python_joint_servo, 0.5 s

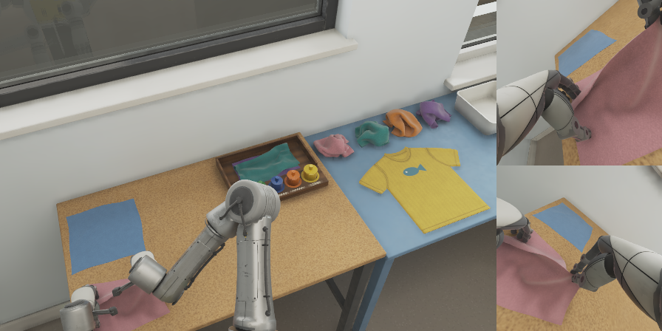R joints 119 50 -120 138 51 -62 125, 540 -66 98, 0 0 -100, 100 0 0, 0, tips 17 42 134, 26 52 135, 3 49 134, -11 49 131. L joints 59 49 -71 137 30 -97 94, 547 101 17, 5 0 -100, -100 0 -5, 75, tips 11 -5 134, 25 -96 136, 7 -96 135, -12 -97 131. Torso joints 561. Base. Camera -225 -116 1338, 64 -24 -73, -37 -93 -2
right.servo_j([2.073, 0.874, -2.097, 2.411, 0.892, -1.074, 2.181])
right.gripper.move(0.000)
right.move_thumb(0.017, 0.042, 0.134)
right.move_index(0.026, 0.052, 0.135)
right.move_middle(0.003, 0.049, 0.134)
right.move_ring(-0.011, 0.049, 0.131)
left.servo_j([1.030, 0.851, -1.241, 2.386, 0.523, -1.688, 1.638])
left.gripper.move(0.075)
left.move_thumb(0.011, -0.005, 0.134)
left.move_index(0.025, -0.096, 0.136)
left.move_middle(0.007, -0.096, 0.135)
left.move_ring(-0.012, -0.097, 0.131)
torso.move(0.561)
base.move(0.000, 0.000, 0.000)

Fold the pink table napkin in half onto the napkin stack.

right.move_thumb(0.021, 0.075, 0.118)
right.move_index(0.019, 0.032, 0.125)
right.move_middle(0.005, 0.042, 0.130)
right.move_ring(-0.011, 0.052, 0.131)
left.servo_j([1.031, 0.849, -1.239, 2.366, 0.520, -1.674, 1.627])
left.move_middle(0.007, -0.097, 0.135)
